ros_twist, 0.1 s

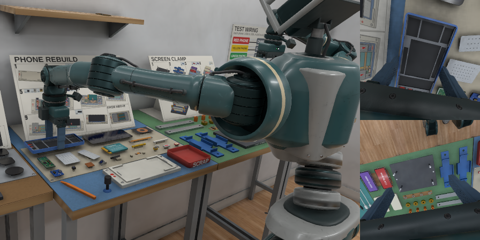R 312 -272 271, 0 0 -100, 0 100 0, 110. L 608 397 30, 0 0 -100, -100 0 0, 79. Base. Camera -346 793 460, 68 -67 -31, -67 -73 11

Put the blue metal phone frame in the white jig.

right_twist: {linear: {x: 0.000, y: 0.000, z: 0.000}, angular: {x: 0.00, y: 0.00, z: 0.00}}
right_gripper: {position: 0.110}
left_twist: {linear: {x: -0.102, y: -0.055, z: 0.026}, angular: {x: 0.00, y: 0.00, z: 0.00}}
left_gripper: {position: 0.068}
cmd_vel: {linear: {x: 0.000, y: 0.000}, angular: {z: 0.00}}
